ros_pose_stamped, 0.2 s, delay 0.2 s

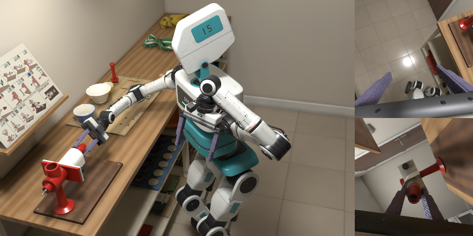R 645 -73 174, 72 70 -1, -40 40 -82, 41. L 297 345 323, 30 0 -96, 48 -86 15, 128. Base. Camera 809 1389 1264, -33 -76 -56, -89 44 -7
right_pose: {position: {x: 0.6455, y: -0.0733, z: 0.1737}, orientation: {x: -0.544, y: 0.458, z: -0.069, w: 0.700}}
right_gripper: {position: 0.0413}
left_pose: {position: {x: 0.2972, y: 0.3448, z: 0.3226}, orientation: {x: 0.954, y: 0.259, z: 0.145, w: 0.038}}
left_gripper: {position: 0.1280}
base: {forward: 0.0000, left: 0.0000, turn_left: 0.000}

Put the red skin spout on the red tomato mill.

right_pose: {position: {x: 0.6449, y: -0.0741, z: 0.1737}, orientation: {x: -0.432, y: 0.563, z: 0.085, w: 0.700}}
right_gripper: {position: 0.0563}
left_pose: {position: {x: 0.2972, y: 0.3445, z: 0.3229}, orientation: {x: 0.954, y: 0.259, z: 0.145, w: 0.038}}
base: {forward: -0.0001, left: 0.0000, turn_left: 0.000}
